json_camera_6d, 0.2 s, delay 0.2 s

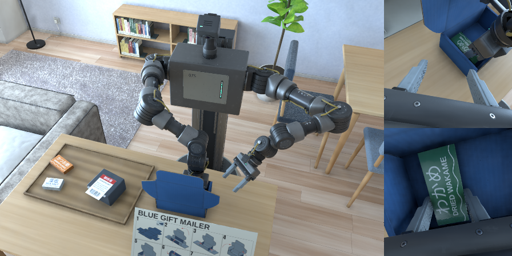R 9 301 1432, -6 85 53, -98 -15 14, 53. L 161 226 1338, -65 72 24, -45 -62 65, 70. Base. Camera 1227, 1 -73 -69
{"right": {"position": [0.009, 0.301, 1.432], "rotation": [-0.202, 0.506, -0.839, -0.978, -0.153, 0.143], "gripper": 0.053}, "left": {"position": [0.161, 0.226, 1.338], "rotation": [-0.614, -0.314, -0.724, -0.447, -0.618, 0.647], "gripper": 0.070}, "base": [0.000, 0.000, 0.000]}

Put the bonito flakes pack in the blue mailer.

{"right": {"position": [0.010, 0.256, 1.403], "rotation": [-0.201, 0.479, -0.854, -0.978, -0.152, 0.144], "gripper": 0.071}, "left": {"position": [0.161, 0.226, 1.338], "rotation": [-0.614, -0.314, -0.724, -0.447, -0.618, 0.647], "gripper": 0.070}, "base": [0.000, 0.000, 0.000]}
